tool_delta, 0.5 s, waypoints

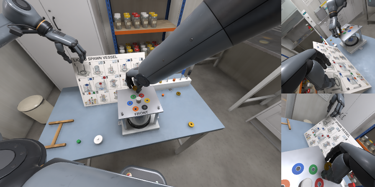R -30 343 346, -3 100 3, -69 -4 73, 31, tips 17 22 123, 25 68 124, 6 71 124, -13 42 58. L -329 259 461, 1 100 0, -99 0 -17, 40, tips 16 -18 123, 26 -75 125, 6 -75 125, -13 -40 67. Base. Head 10 48. Camera 540, 0 74 67, 100 0 0

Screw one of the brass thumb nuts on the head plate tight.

R498500499499504429505t500499500i501505500m500501500r500498508 L500499500500500501501t500501500i500500500m500500500r500500500 B500500500
